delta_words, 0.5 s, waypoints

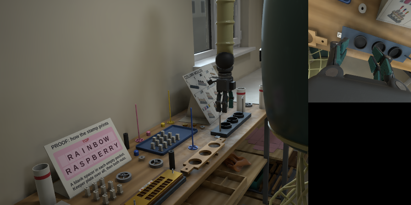R 312 431 1338, -1 100 2, 60 -1 80, 67. Camera 558, -2 27 96, 100 8 0

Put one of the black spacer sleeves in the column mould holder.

R left 115 up 78 near 78 tipaway 0 close 7
